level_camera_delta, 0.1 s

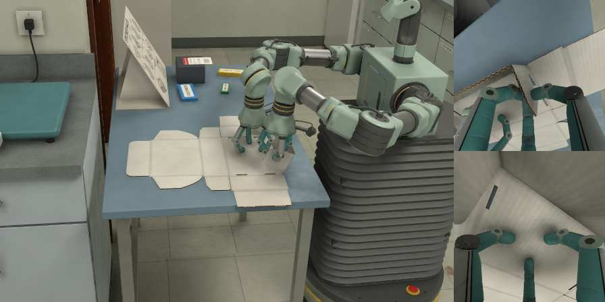R 101 861 1571, -1 100 -1, 14 0 -99, 50, tips 0 -33 135, 28 18 135, -30 17 135. L 159 813 1427, -10 99 -1, 14 0 -99, 1, tips 0 10 132, 6 -5 132, -4 -5 132. Base. Camera 867, 1 49 87, 100 -3 0

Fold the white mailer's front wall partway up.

R502511501501500499507t500498501i506500502m499501501 L484517499500500498499t500492494i490507491m509508491 B500500500
